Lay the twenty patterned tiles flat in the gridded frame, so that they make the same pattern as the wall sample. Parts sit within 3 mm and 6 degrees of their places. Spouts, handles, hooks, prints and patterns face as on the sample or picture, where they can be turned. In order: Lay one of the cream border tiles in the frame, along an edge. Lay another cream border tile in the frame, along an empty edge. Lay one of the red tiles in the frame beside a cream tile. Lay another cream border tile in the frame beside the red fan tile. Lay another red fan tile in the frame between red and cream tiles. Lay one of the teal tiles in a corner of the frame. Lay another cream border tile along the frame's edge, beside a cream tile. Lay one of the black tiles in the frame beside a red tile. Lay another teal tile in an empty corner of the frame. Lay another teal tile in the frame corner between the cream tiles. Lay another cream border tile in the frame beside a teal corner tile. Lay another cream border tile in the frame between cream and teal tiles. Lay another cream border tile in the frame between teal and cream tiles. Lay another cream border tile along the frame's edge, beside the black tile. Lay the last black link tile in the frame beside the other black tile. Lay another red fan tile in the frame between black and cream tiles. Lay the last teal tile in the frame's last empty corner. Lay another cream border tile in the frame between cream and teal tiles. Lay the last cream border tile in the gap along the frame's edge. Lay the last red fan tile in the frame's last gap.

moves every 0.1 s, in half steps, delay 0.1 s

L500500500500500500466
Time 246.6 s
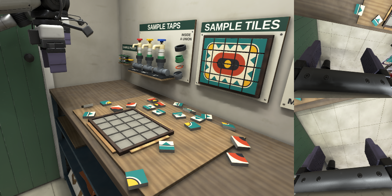C519 R434522376500600500559500420094e400495304 L399508473500600500559500420094e330474515

L501506496
L501518492
L501540482
L503564470
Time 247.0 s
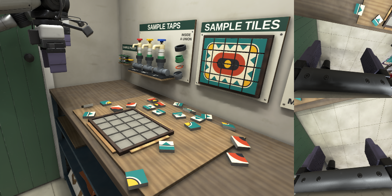C519 R434522376500600500559500420094e400495304 L400512471500600500559500420084e331476515

L505584460
L506594456e526538488
L506598454
L506598454
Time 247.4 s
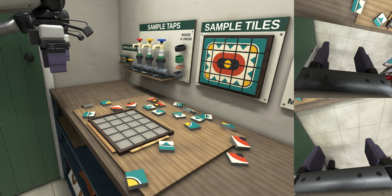C519 R434522376500600500559500420094e400495304 L401531462500600500559500420060e337484513

L506598452
L506598454
L505590460e527542474
L503576470
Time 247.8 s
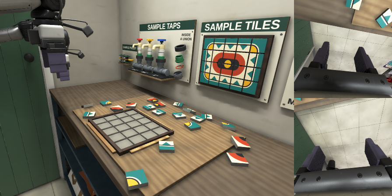C519 R434522376500600500559500420094e400495304 L402552453500600500559500420060e343495508

L503552482
L501532492
L500512498
L500504500
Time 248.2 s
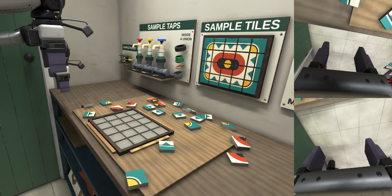C519 R434522376500600500559500420094e400495304 L402559450500600500559500420060e345499506

hold
L500500500
hold
B503500501
B511500503
B523500507
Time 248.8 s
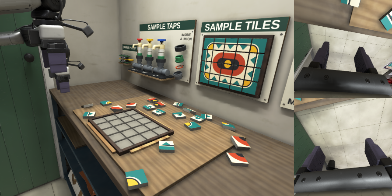C519 R435522377500600500560500420094e402495306 L403560451500600500560500420060e346499507

B535500511
B546499514
B554498516
B560498518
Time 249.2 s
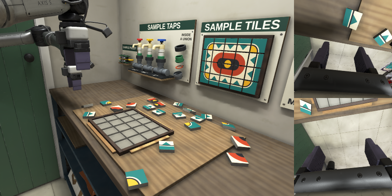C519 R451522394500600500563500422094e421495321 L416560466500600500563500422060e357499520

B564498519
B567496520
B568495521
B565494520
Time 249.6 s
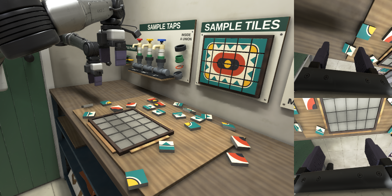C519 R475522419500600500567500426094e449495344 L436559490500600500567500426060e373499539

B561493519
B555494517
B547494515
B538494512
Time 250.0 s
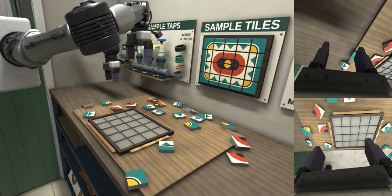C519 R495522441500600500571500430094e473495365 L453559510500600500571500429060e387499556

B527496508
B516498504
hold
hold
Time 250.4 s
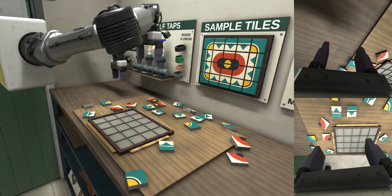C519 R502522448500600500572500431094e481495372 L459559516500600500572500431060e392499561

hold
hold
hold
hold
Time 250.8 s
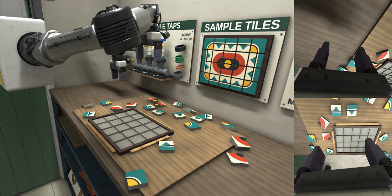C519 R502522448500600500572500431094e480495371 L458559515500600500572500431060e392499561

hold
hold
R502500500
R506502503
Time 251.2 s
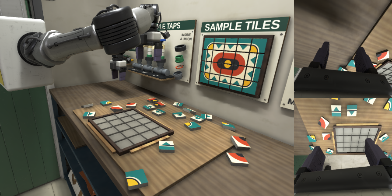C519 R502522448500600500572500431094e480495371 L458560515500600500572500431060e392499561

R511506504
R517510505
R523512508e508508510
R528516511502500498500e510512512
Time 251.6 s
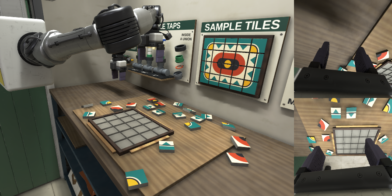C519 R505523449500600500572500431094e482495373 L458560515500600500572500431060e392499561

R534522512e510512512
R539524511e511512516
R541530511e513514519
R543534512e513514519
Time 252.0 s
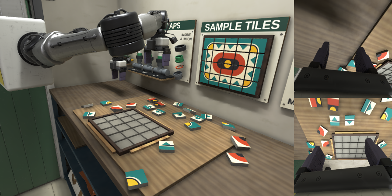C519 R513529451500600501572500431094e484498376 L458560515500600500572500431060e392499561

R545538512e513516519
R547542508e513522519
R546544506e513526519
R542546503e511526516
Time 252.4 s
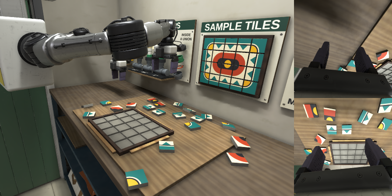C519 R523537453500600501572500431094e487502380 L458560515500600500572500431060e392499561

R538548501e510526514
R537548498e508524512
R533546498e506524509
R527542497e505522507
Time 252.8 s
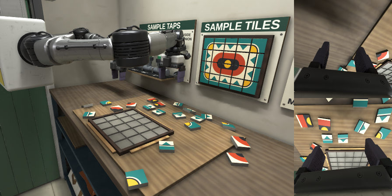C519 R530547453500600501572500431094e489507383 L458559515500600500572500431060e392499561

R523536494500500500500e505520507
R518528493e503514505
R513522496498500500500e503512505
R509514497
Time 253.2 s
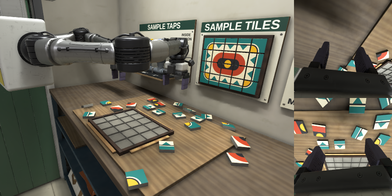C519 R534554452500600500572500431094e489511384 L458560515500600500572500431060e392499561

R504508499
hold
hold
R500500500500500500466
R508508501500502500500
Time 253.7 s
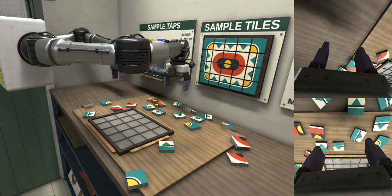C519 R535555452500600500572500431094e489511384 L458560515500600500572500431060e392499561

R518518503502506498500
R536534504503510496500
R552550507505514497500
R563564509505516495500
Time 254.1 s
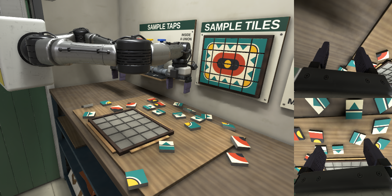C519 R540560453502600501568500427079e491513388 L458560515500600500572500431060e392499561

R567568510505518493500
R558564506503516494500
R542554503503512496500
R524538502503506496500
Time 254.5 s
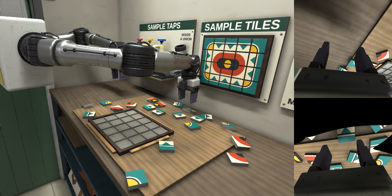C519 R553574454505600504559500419060e493518396 L458560515500600500572500431060e392499561

R510524502
hold
hold
hold
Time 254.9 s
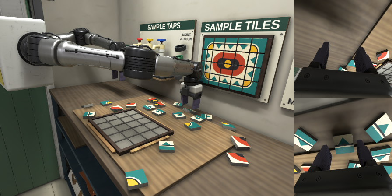C519 R555578455506600505558500418060e493519397 L458560515500600500572500431060e392499561

R500508498500502498500
R500516498501502496500
R500520498
R500514500
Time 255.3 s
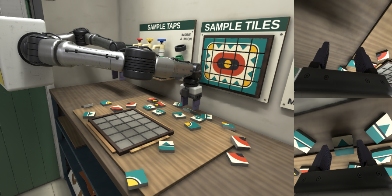C519 R555580454508600505557500418060e493520396 L458560515500600500572500431060e392499561

R502510500
R502506500500500500479
R500504500
R500504500
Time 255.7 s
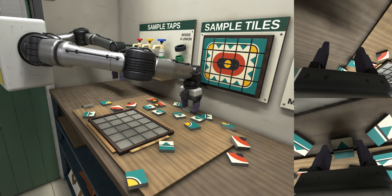C519 R555582454508600505557500418060e493521397 L458560515500600500572500431060e392499561

R500502500
hold
hold
hold
